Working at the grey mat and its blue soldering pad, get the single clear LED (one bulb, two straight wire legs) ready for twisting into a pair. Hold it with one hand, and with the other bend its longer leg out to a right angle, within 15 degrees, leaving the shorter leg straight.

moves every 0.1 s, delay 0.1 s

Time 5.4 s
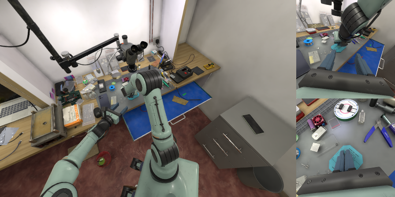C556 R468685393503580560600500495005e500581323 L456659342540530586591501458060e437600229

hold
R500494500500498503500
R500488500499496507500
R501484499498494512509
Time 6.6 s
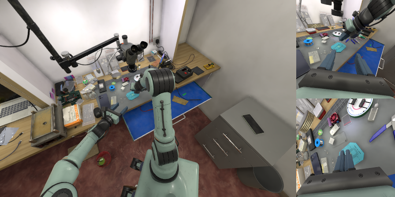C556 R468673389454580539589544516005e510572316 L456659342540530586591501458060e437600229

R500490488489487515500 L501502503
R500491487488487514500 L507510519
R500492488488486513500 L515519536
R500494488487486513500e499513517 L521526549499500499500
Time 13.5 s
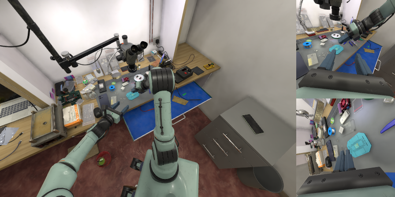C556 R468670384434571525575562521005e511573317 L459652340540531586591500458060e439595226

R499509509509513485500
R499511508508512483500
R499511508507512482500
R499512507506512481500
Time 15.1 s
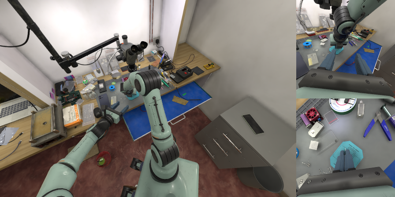C556 R467685390506587548599499489005e499580323 L459652341541531586591499458060e439595226

R501500501500500500510
R501500501500500500508
hold
hold
R500497499
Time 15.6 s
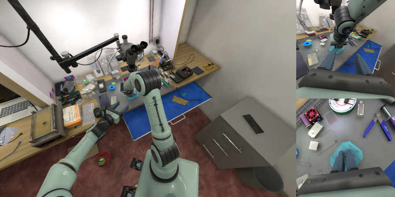C556 R467685390506587548599499489013e499581323 L459652340541531586591499458060e439595226

R500491498
R502484494500500500540
R504477489500500500540
R507474483500500500540
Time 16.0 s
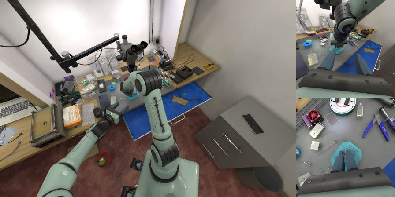C556 R467682389506587548599499489034e501577320 L459652340541531586591499458060e439595226

R510472478500500500521
R509478479
R506487487
hold
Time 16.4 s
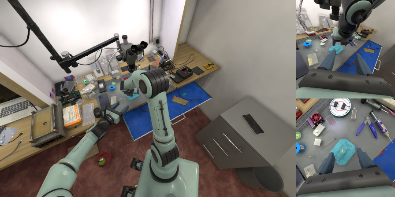C556 R470673382506587549599500489070e505571313 L459652341541531586591499458060e439595226

hold
hold
hold
hold
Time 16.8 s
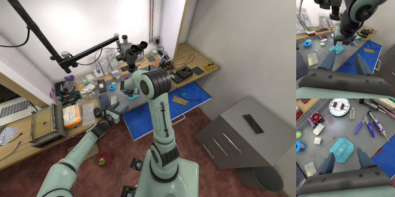C556 R471672381506587549599499489070e505571313 L459652341541531586591499458060e439595226

R500500500
hold
hold
hold
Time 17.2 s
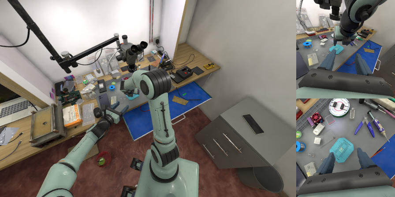C556 R471672381506587548599499489070e505571313 L459652340541531586591499458060e439595226

hold
hold
hold
hold
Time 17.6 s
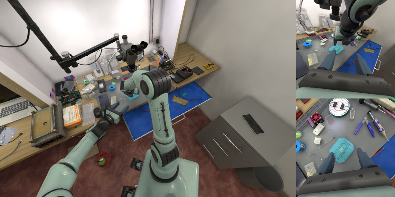C556 R471672381506587548599499489070e505571313 L459652341541531586591499458060e439595226

done
